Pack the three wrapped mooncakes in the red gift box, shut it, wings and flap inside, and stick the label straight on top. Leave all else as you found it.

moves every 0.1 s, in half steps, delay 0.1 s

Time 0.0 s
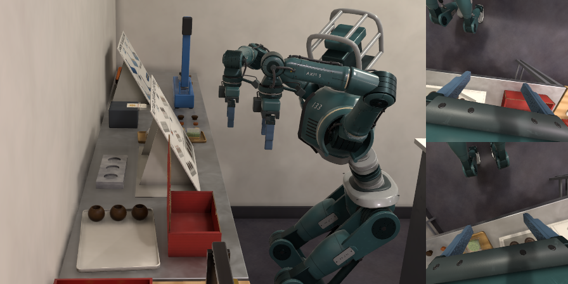C520 R524662747500600501501501400110e546618818 L545643644501600500501500400110e619601644

hold
R500494500 L500494500
R500482500e500482500 L500482500e500482500
R500466500e500464500 L500466500e500464500
R500452500e500454500 L500452500e500454500
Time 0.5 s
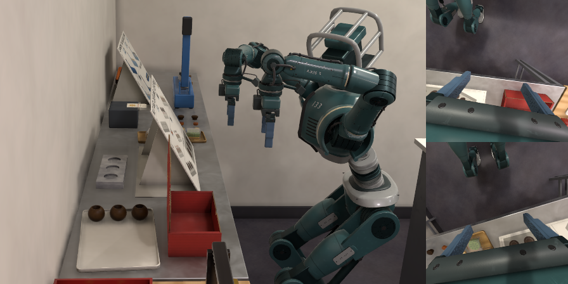C520 R524660747500600501501501400110e546617818 L545640644501600500501500400110e619600644

R500444500e502452498 L500444500e498454502
R500450500e502454498 L500450500e500456502
R500458500e500458500 L500458500e500458500
R500462500e498460500 L500462500e500458500
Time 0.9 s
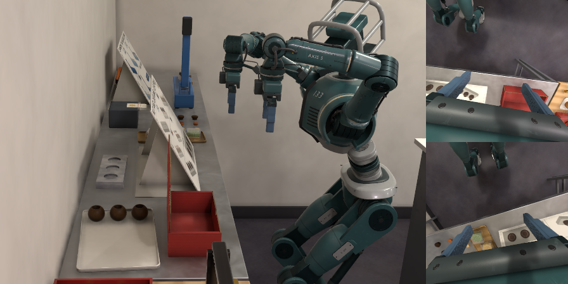C520 R524648747500600501501501400110e547605818 L545629644501600500501500400110e619588644

R500460500e500458500 L500460500e500458500
R500466500e498462502 L500466500e502460498
R500482500e498474502 L500480500e502472496
hold
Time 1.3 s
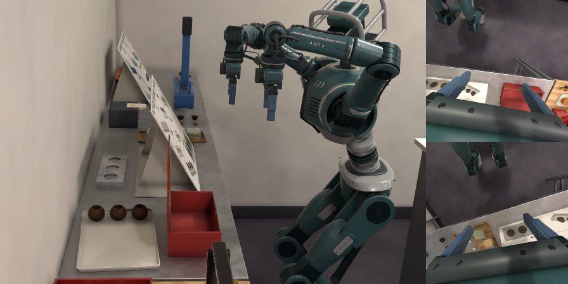C520 R524641747500600500501500400110e546597818 L545622644500600500501500400110e619580644

hold
R500498500 L500500500
hold
hold
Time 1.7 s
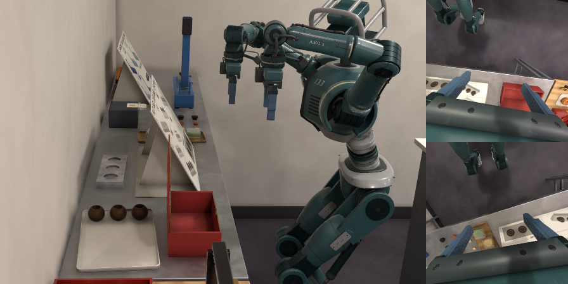C520 R524641747500600501501501400110e546597818 L545622644501600500501500400110e619580644

hold
L500498498500498502500
L502498498500496502500
L502496496500494504500
L502496494502492506500
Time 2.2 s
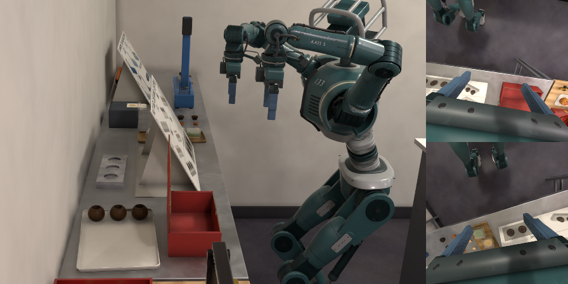C520 R524641747500600501501501400110e546597818 L546622643499600500503500400110e620580644

L502494492502490508500e515514489
L502494492502488510500e517518485
L502492490501486512500e521518487
L503490488503484514500e523520487
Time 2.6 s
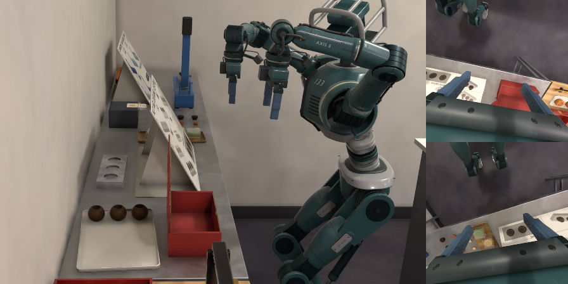C520 R524641747500600501501501400110e546597818 L546620641492600501512502401110e624584641

L503488488503482516500e525524485
L503488488503480516500e525526483
L503488488505478518500e525530483
L500486490507478520500e525534483
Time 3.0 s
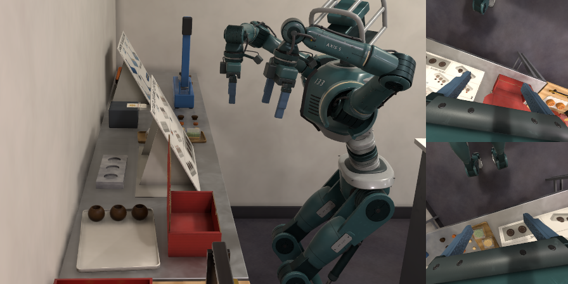C520 R524641747500600501501501400110e546597818 L546618639479598502525507403110e629589638

L498484490509476522500e525538481
L498484490511476522500e523540481
L498482490511474524500e521544479
L496480492513474527500e517548479
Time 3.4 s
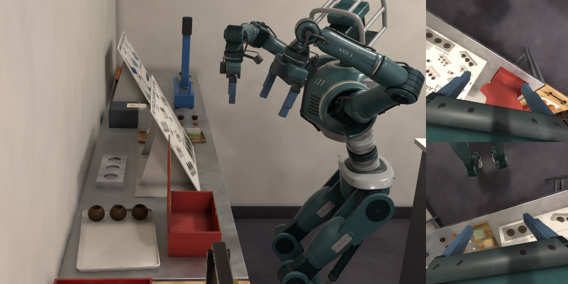C520 R524641747500600501501501400110e546597818 L546615637465594504538518409110e633595635

L492476494515474527500e511550478
L492474498519474527500e507550480
L490470500521474529500e505552480
L488466503521476533500e499556480
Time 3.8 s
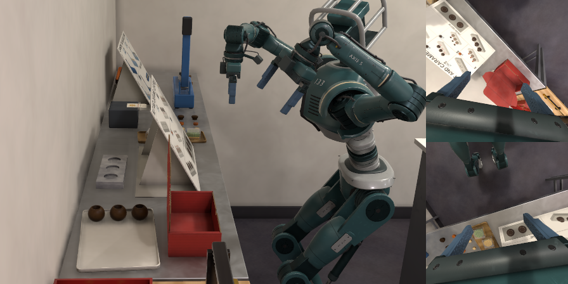C520 R524641747500600501501501400110e546597818 L544609636444583506550539423110e636608630

L480462509519482535500e487556479
L465462517512492537500e471562477
L439468531494512542500e447560476
L410484550466538543500e427556477
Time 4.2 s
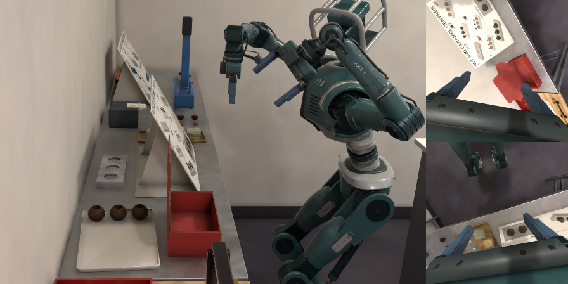C520 R524641747500600501501501400110e546597818 L537601640424564508540557428110e630621625

L399502564440552539500e421542485
L401516566428554535500
L407526566425552533500
L405532570420550537500
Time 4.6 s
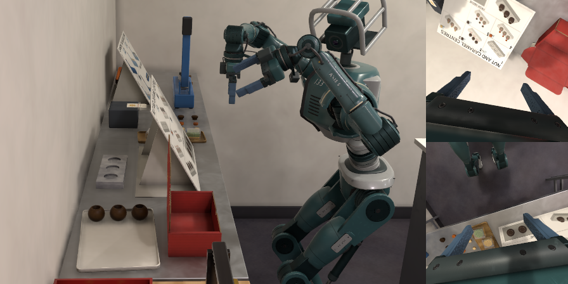C520 R524641747500600501501501400110e546597818 L516604653413548514496520402110e614629622

L401532576422544545500
L411528572436534549500e470518503
L431520561458524550500e494508500
L454512548480516545500e510498498
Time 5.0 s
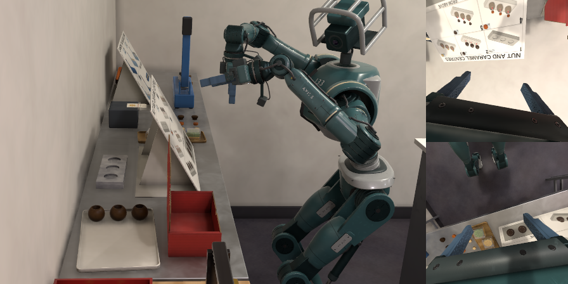C520 R524641747500600501501501400110e546597818 L498610668405525520473470409110e606634623

L472510543496516540500
L490508546504520536500
L508510552509528532500
L523506561509536530500e520492499
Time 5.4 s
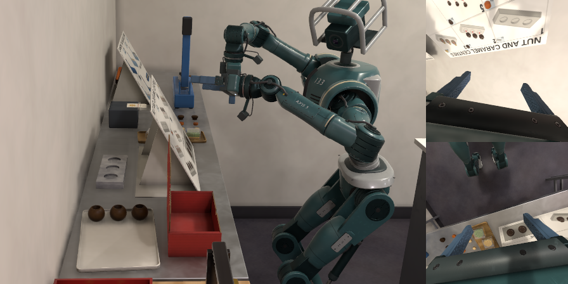C520 R524641747500600501501501400110e546597818 L495612678406499534469462413110e609632622

L539504572505544528500e514498499
L554498584499550530500e506504500
L570490595489556534500e496504500
L584482604478560539500e484508501
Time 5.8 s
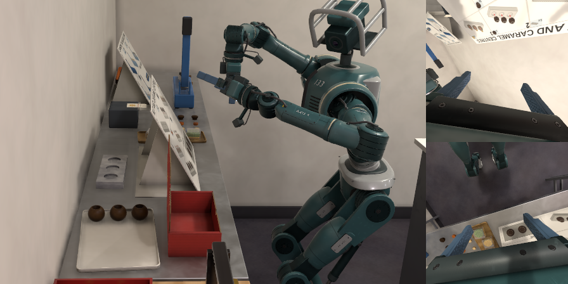C520 R524641747500600501501501400110e546597818 L505611695425480564450453427110e611632622

Re500496502 L592488606468562543500e474504501
L594496596464558544500e466504503
Re502500500 L604504597456562550500e462494504
L602524586452560546500e462490506
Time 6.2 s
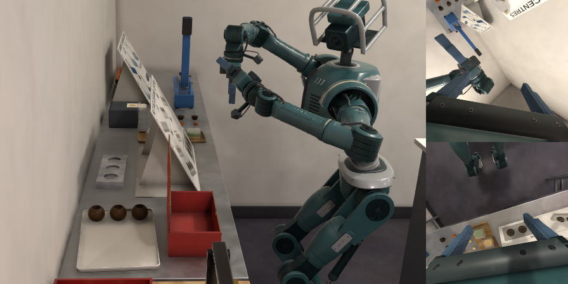C520 R524642747500600501501501400110e546597818 L522610713460481590445426461110e606633623

L601540572444558546500e462480506
Re500496500 L594556556440556541500e464474506
L571564529444544534500e472474509
L554566508445536528500e478474507
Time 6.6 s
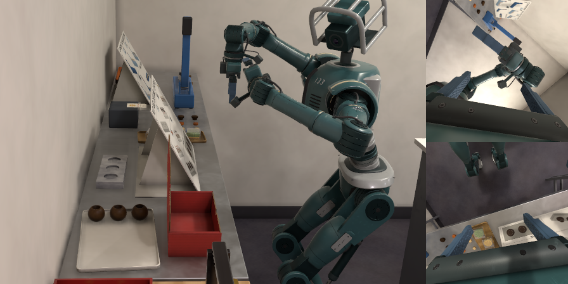C520 R524642747500600501501501400110e546596818 L540620724498513599464407511110e599629624

L544568496443532526500e480470507
L533570483443528522500e482470507
L521566469443524520500e484470507
L512560456443520518500e488468507
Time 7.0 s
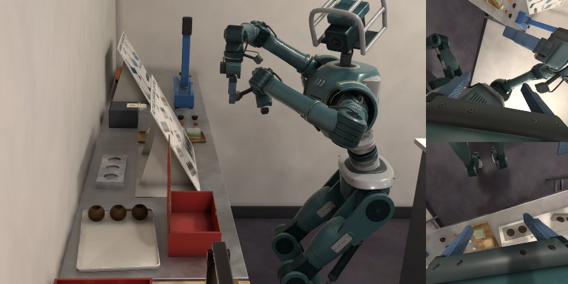C520 R524641747500600501501501400110e547597818 L548634721512552584485417554110e595623625

L506552450445516516500e490470508
L500546444447512514500e494470508
L495536440449508514500e496470508
L493526438451504512500e500470508
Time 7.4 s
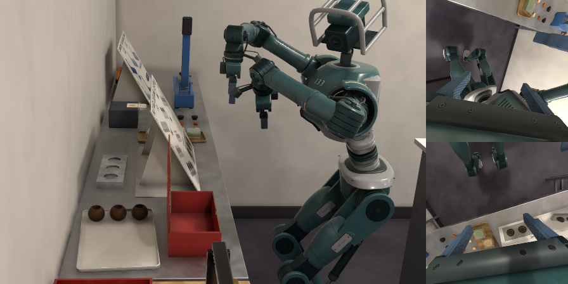C520 R524641747500600501501501400110e546596818 L548644709512581557500442582110e594617627

L491520438454502510500e500470508
L491512438458500510500e502472508
L491506442460500508500e502474506
L490502444464498506500e502478506
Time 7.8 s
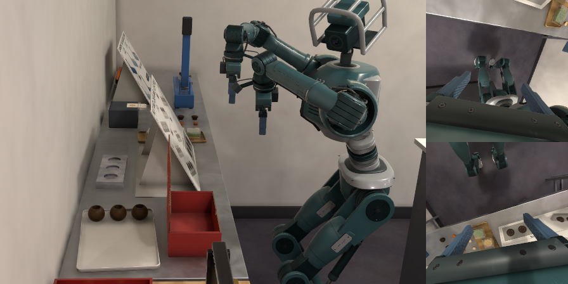C520 R524641747500600501501501400110e546596818 L547646696506595529503471596110e595611628

L490498450468496507500e504480506
L494494456474496507500e508482504
L496492462478496505500
L495492468480496503500
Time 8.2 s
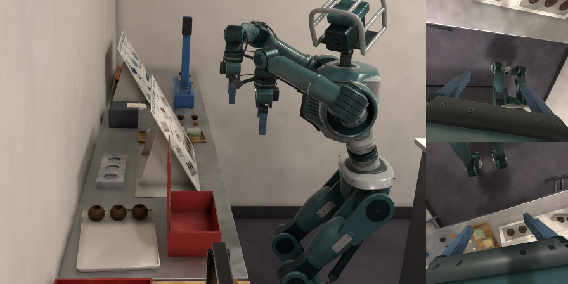C520 R524641747500600501501501400110e546597818 L545646688502599511502489599110e596609629

L497494474484498503500
L499496480488498503500
L499496488
hold
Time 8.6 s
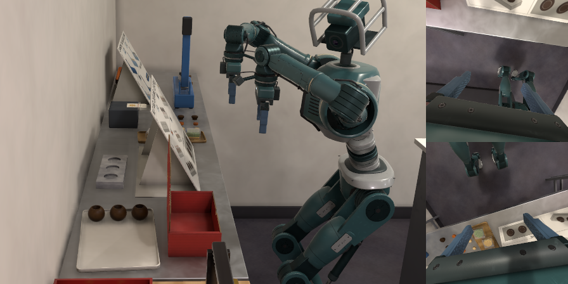C520 R524641747500600501501501400110e546597818 L545644682500600501500499600110e596607629

L498500498498500500500
L500500500
hold
R500500500500500500465
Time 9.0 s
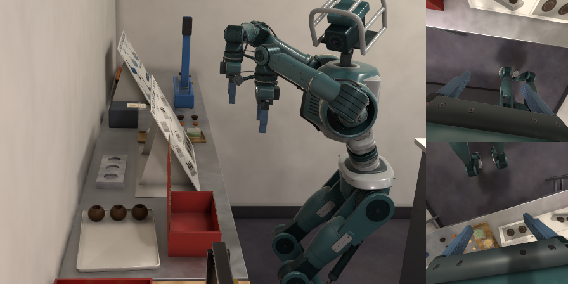C520 R524641747500600501501501400110e546597818 L545644682500600500500500600110e596607630

R494504506500514502500
R487510511500536504500
R479516519498558504500
R475522523496570506500
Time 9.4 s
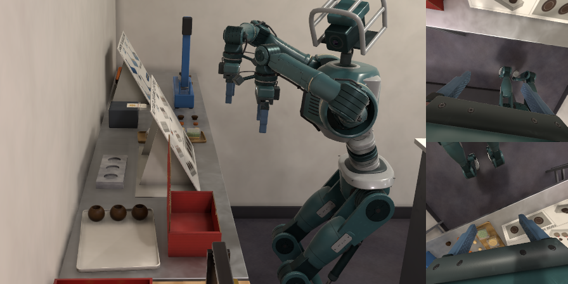C520 R521643749498600500478500403083e547596820 L545644682500600500500500600110e596607630

R471524527496578508500
R473522527496580506500
R473522527494580506500
R471522527494580508500
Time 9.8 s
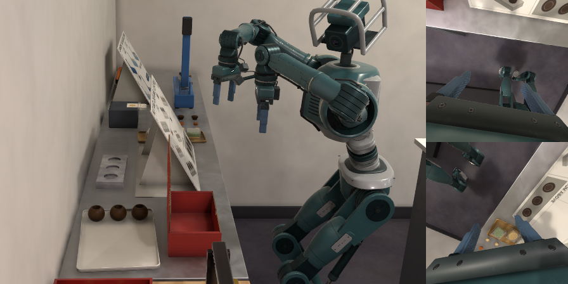C520 R516648755493600499429494430075e548596825 L545644682500600500500500600110e596607630

R471522527492580508500e509490518
R471522525490580506500
R473522525490578506500
R473524527488578505500
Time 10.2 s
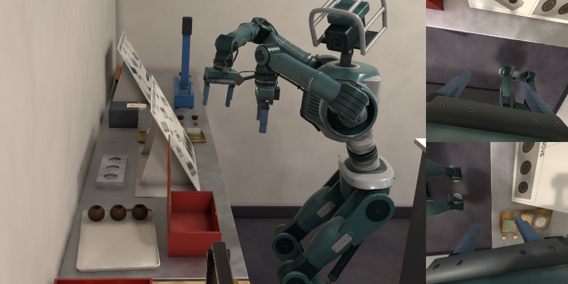C520 R510653760487599499403487481075e549595829 L545644682500600500500500600110e596607630

R471524527488578505500
R471522527486580505500
R471522525486580505500e507492512
R473522525486578505500
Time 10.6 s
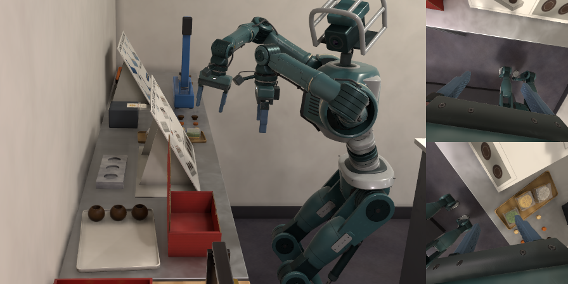C520 R503658766482598498409485538075e550595832 L545644682500600500500500600110e596607630

R473522527484578505500
R473522527482578505500
R471522527482578505500
R471522525480578505500
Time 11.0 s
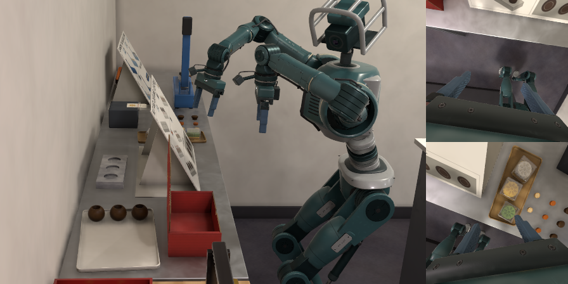C520 R498663771477597497444489582075e551594835 L545644682500600500500500600110e596607630

R473520523480572505500e506496506
R477518521482562503500
R485512515488542501500
hold
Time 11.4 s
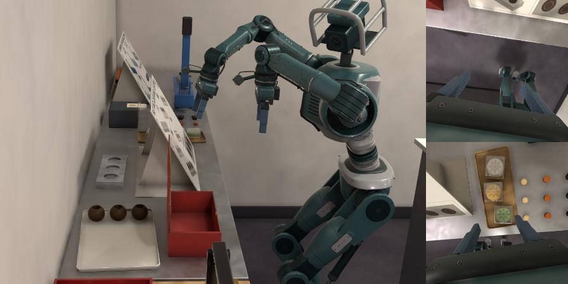C520 R493666775473596496485500599075e551594836 L545644682500600500500500600110e596607630

R500502502500504502500
hold
hold
R498506500500502498500
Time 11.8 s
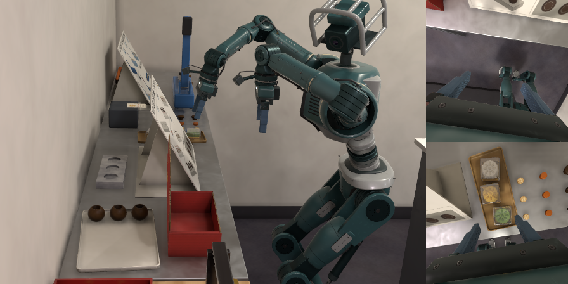C520 R493667776472596496487500599075e552594836 L545644682500600500500500600110e596607630

R494530508500512498500
R489558516500524500500
R489572516500522500500
R494570510500512500500
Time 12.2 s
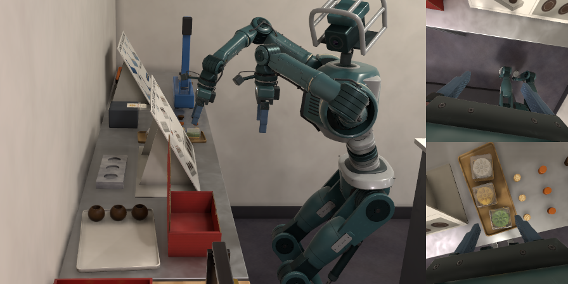C520 R491676778473596500499500600075e549598835 L545644682500600500500500600110e596607630

R498560504
R502548500500502500460e486532503
R502528500500500500460e490526508
R500508500500500500460e496512506
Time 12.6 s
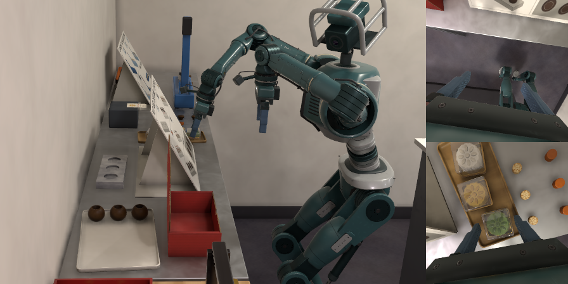C520 R491687778473596500501500600064e546604835 L545644682500600500500500600110e596607630

R498498500500500502460
R500500500500500500460
R500500500500500500490
R500494500500500500490
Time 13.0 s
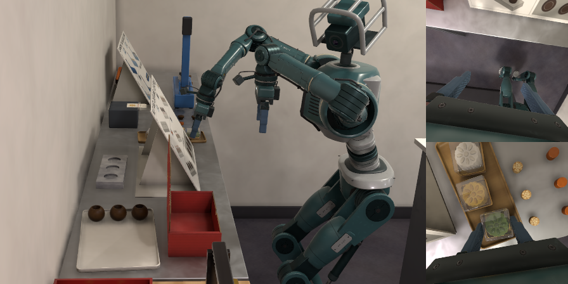C520 R491687778473596500501500600056e546604835 L545644682500600500500500600110e596607630

R500462500500500500490
R500426500500498500500
R500394500500490500500
R500384500502476496500
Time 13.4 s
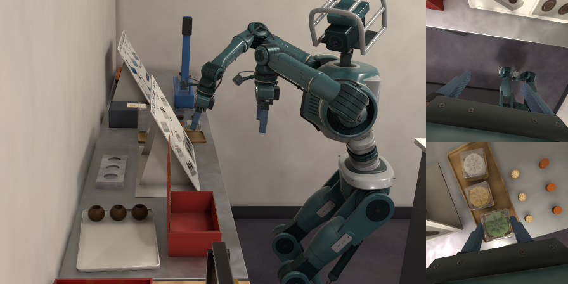C520 R491673778472596499499500600056e549599837 L545644682500600500500500600110e596607630

R500392500504452492500
R500412500504430490500
R506426496502418492500
R513432489500418496500
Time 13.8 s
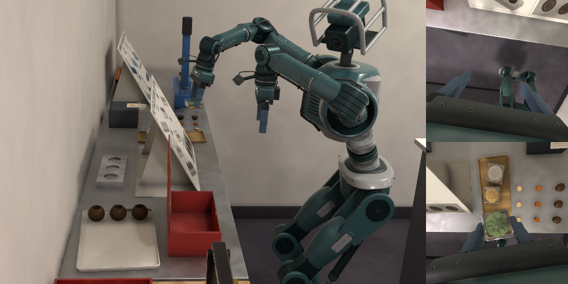C520 R491653778480598491455499589056e551597840 L545644682500600500500500600110e596607630

R529428469498420498500
R544420456498428498500e507480486
R536400464498456498500
R517382483500486500500
